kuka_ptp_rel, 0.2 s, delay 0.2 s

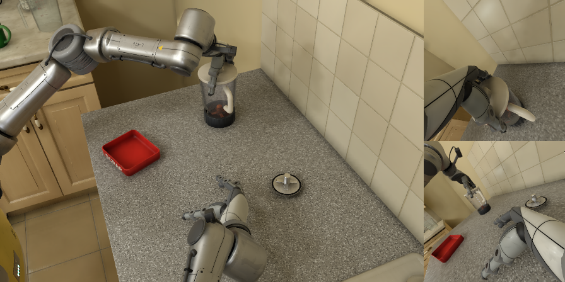R joints 73 80 -54 112 143 -38 30, 582 -143 39, -38 82 -42, 91 42 0, 104, tips 9 -10 133, 26 112 135, 7 113 135, -11 44 72. L joints 118 39 -88 69 83 -102 94, 755 139 141, -1 3 -100, -69 -72 -2, 99, tips 10 2 134, 26 -114 132, 6 -112 135, -12 -110 131. Torso joints 450. Base. Camera 380 -735 768, 27 70 -67, 91 -40 -5

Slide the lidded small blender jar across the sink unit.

R: PTP_REL {A1 -0.01, A2 0.11, A3 0.04, A4 0.14, A5 0.03, A6 0.06, A7 0.01}
L: PTP_REL {A1 0.80, A2 1.23, A3 1.32, A4 2.58, A5 0.16, A6 0.72, A7 -2.40}
L: GRIP(85.7)
